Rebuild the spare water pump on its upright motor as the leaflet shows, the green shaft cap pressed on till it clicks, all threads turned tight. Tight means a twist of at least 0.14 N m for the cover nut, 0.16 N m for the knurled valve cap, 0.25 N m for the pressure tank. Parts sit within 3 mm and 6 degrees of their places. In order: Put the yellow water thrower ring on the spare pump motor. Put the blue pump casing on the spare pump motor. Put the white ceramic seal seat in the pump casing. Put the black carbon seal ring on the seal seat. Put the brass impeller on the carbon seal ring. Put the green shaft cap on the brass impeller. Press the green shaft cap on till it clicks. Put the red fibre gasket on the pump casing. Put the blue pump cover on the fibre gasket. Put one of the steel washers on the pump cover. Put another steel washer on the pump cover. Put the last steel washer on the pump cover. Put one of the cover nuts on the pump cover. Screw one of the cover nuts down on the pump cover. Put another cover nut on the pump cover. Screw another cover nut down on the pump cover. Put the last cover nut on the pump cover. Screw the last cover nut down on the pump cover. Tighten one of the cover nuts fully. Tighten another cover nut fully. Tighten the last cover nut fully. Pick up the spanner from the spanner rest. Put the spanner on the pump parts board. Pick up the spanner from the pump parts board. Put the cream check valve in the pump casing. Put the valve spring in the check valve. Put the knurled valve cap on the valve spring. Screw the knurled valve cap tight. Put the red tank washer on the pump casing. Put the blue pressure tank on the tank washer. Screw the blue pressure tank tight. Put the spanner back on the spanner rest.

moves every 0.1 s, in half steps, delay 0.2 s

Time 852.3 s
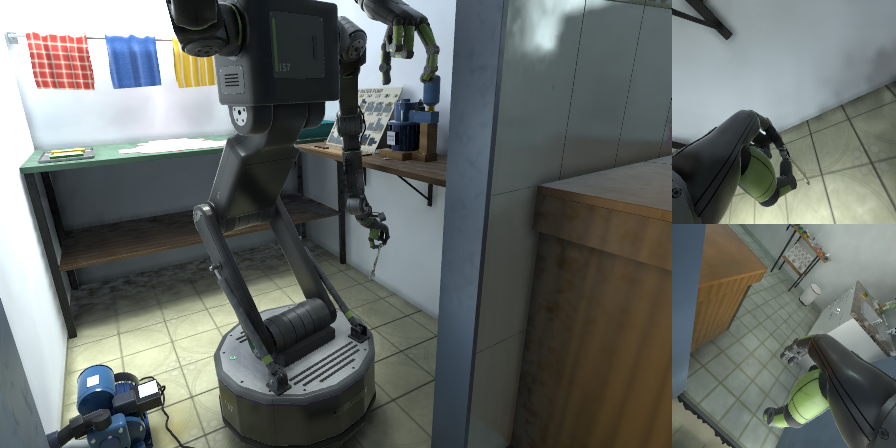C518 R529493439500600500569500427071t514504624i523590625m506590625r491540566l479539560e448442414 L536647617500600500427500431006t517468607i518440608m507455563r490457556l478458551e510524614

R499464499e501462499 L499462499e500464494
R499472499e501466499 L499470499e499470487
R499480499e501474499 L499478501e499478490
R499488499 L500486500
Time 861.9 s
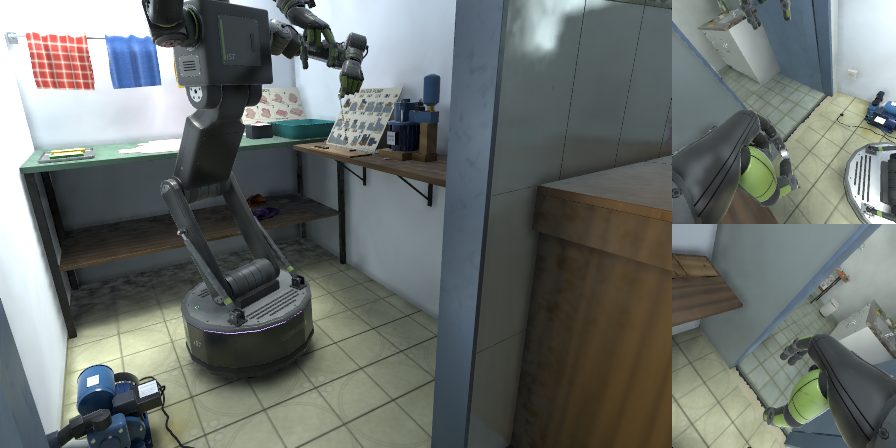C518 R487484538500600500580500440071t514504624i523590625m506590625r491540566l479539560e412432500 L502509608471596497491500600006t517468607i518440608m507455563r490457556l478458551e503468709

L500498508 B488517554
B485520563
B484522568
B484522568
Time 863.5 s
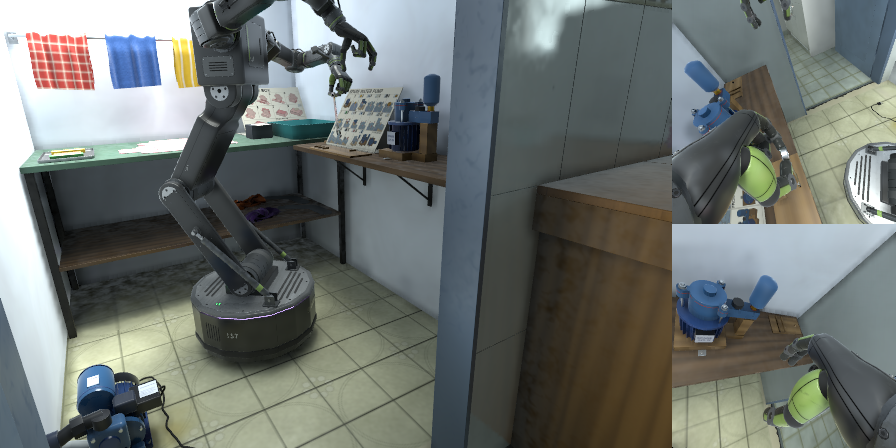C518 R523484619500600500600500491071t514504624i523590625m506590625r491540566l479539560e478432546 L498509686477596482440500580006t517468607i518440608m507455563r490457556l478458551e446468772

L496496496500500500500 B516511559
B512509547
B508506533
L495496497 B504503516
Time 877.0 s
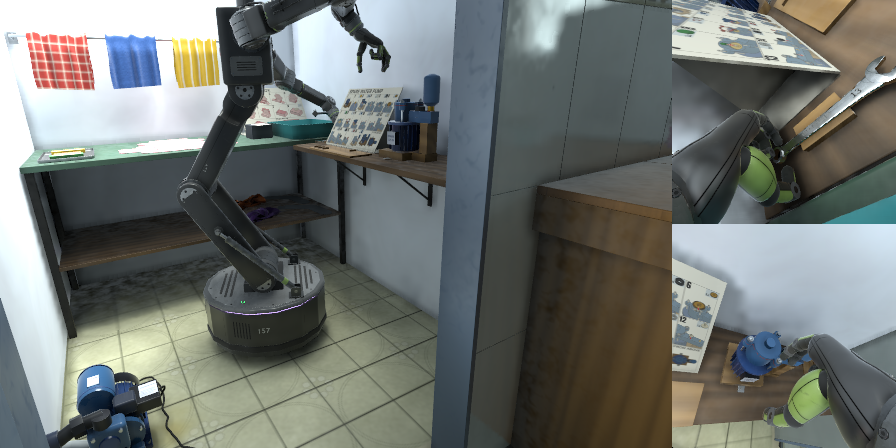C518 R533483648500600500599500512071t514504624i523590625m506590625r491540566l479539560e504432568 L508567796516598509449500586019t517477606i517429608m506456574r490460565l478460559e438486774

L495468497498498504500
L492462497495494507500e492474512
L487454498492492509500
L483446499491490514500
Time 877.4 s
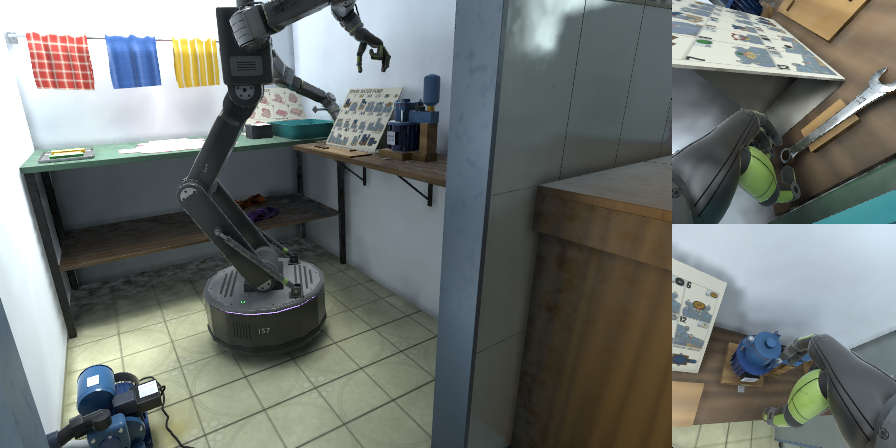C518 R533483648500600500599500512071t514504624i523590625m506590625r491540566l479539560e504432568 L508561796514599509448500585019t517477606i517429608m506456574r490460565l478460559e435481777

L476442497488486519500
L466440498483482520500
L459440499483478520500
L452442500482476519500
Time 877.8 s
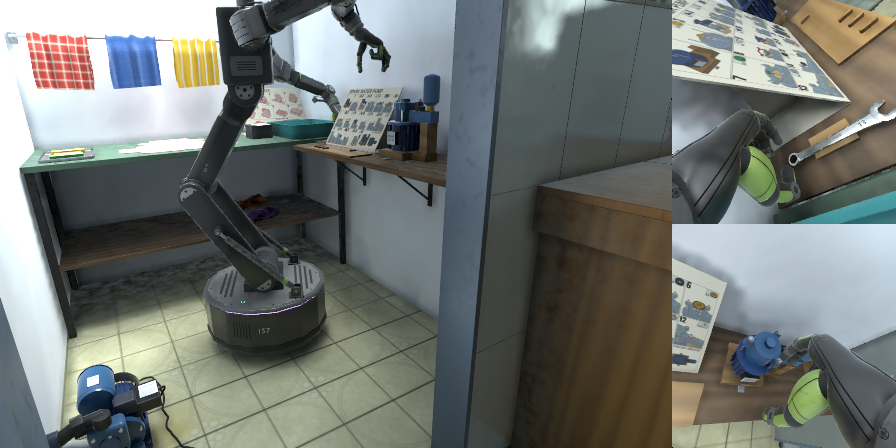C518 R533484648500600500599500512071t514504624i523590625m506590625r491540566l479539560e504432568 L502549796500600500439500579019t517477606i517429608m506456574r490460566l478460559e431474780

L446442497483476517500
L440442484486482515500
L440442465490490509500
L439444444493496504500
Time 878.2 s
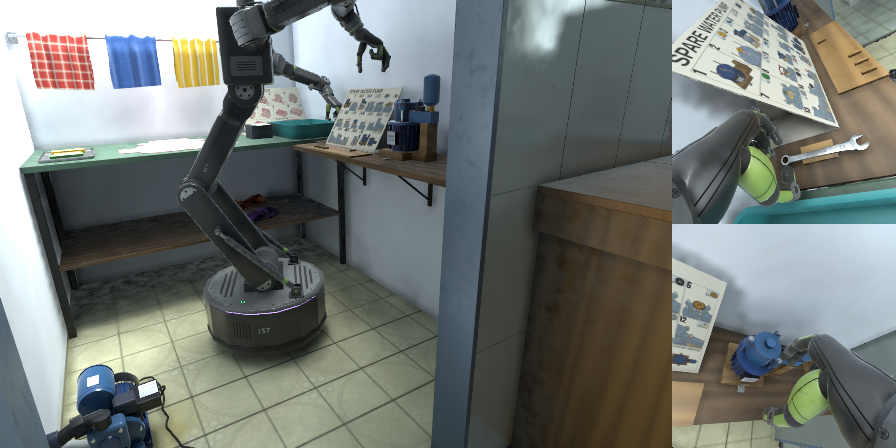C518 R533483648500600500599500512071t514504624i523590625m506590625r491540566l479539560e504432568 L492538796489599489427500569019t517477606i517429608m506456574r490460566l478460559e421464783

L437448427
L435456416500498500500e438398485
L435460413501496499500
L439466417503496497500
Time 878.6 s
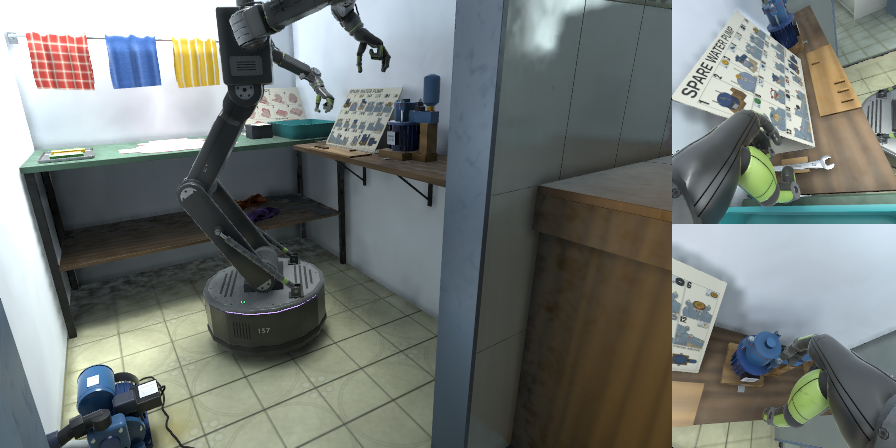C518 R533483648500600500599500512071t514504624i523590625m506590625r491540566l479539560e504432567 L479527783486598485425500566019t517477606i517429608m506456574r490460566l478460559e408442782

L447474426503496497500e446446473
L459482440500496497500e452474479
L471488456500496497500e461488484
L483494475
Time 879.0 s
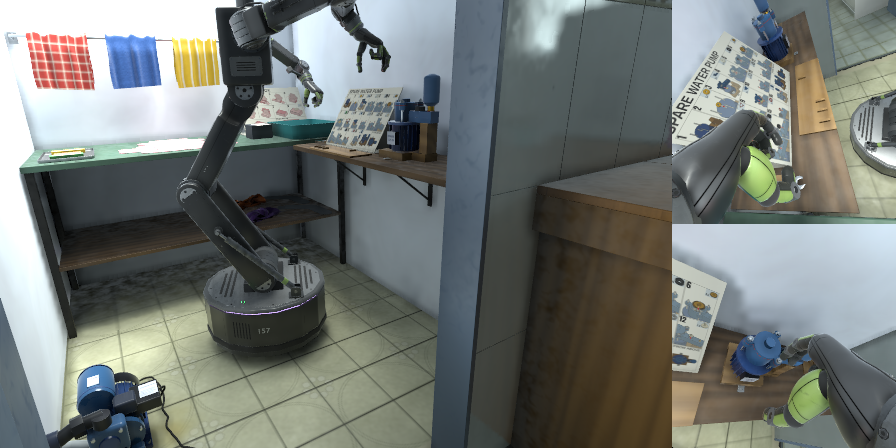C518 R533483648500600500599500512071t514504624i523590625m506590625r491540566l479539560e504432568 L467521767488598487423499564019t517477606i517429608m506456574r490460566l478460559e396429776

hold
hold
hold
hold
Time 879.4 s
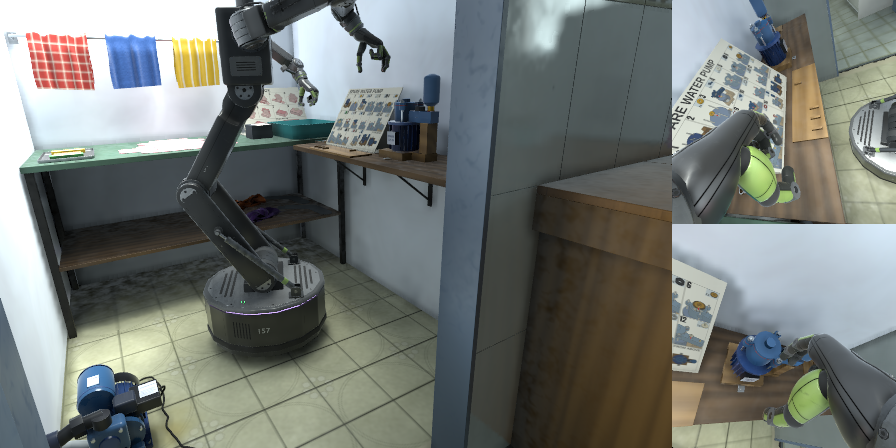C518 R533483648500600500599500512071t514504624i523590625m506590625r491540566l479539560e504432568 L464520763489599487422500563019t517477606i517429608m506456574r490460566l478460559e393428775

hold
hold
hold
hold
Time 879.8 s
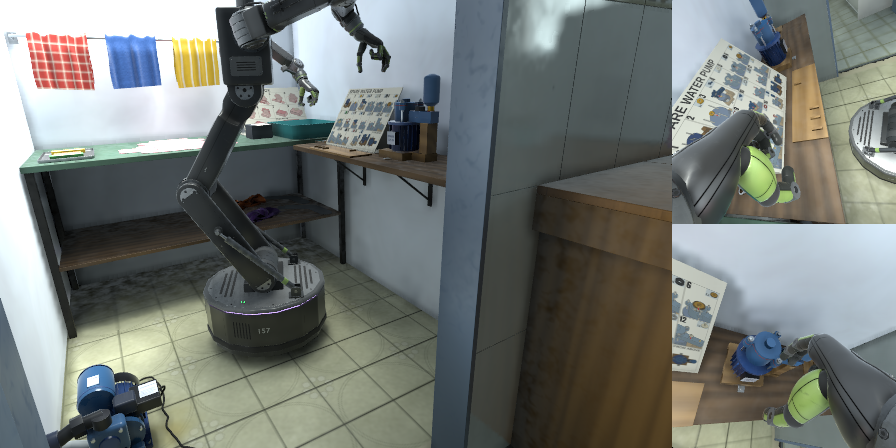C518 R533483648500600500599500512071t514504624i523590625m506590625r491540566l479539560e504432568 L464520763489599487422500563019t517477606i517429608m506456574r490460566l478460559e393428775

hold
hold
hold
hold
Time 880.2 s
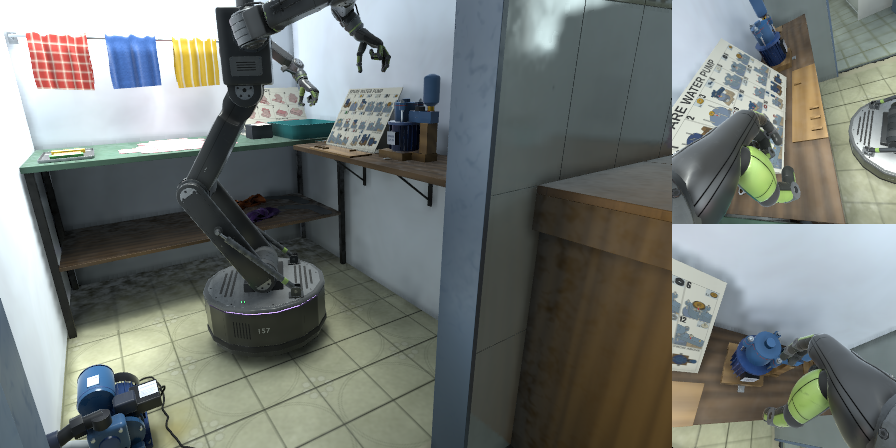C518 R533483648500600500599500512071t514504624i523590625m506590625r491540566l479539560e504432568 L464520763489599487422500563019t517477606i517429608m506456574r490460566l478460559e393429775

done
